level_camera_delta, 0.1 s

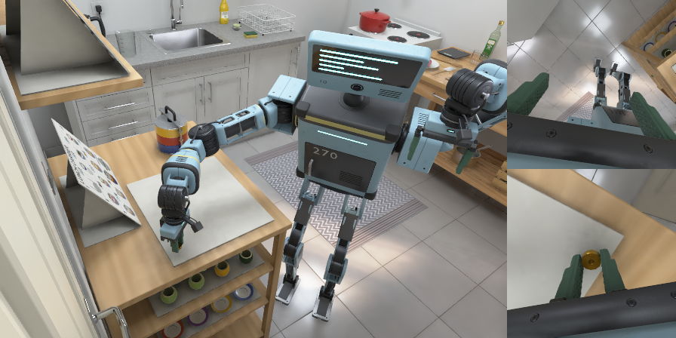R -191 921 763, 0 100 0, -28 0 -96, 24. L 505 535 752, 0 100 0, -91 0 41, 110. Base. Camera 970, 4 62 79, 100 -6 0

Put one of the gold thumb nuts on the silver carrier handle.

R489477544501499500476 L500500501 B500500500
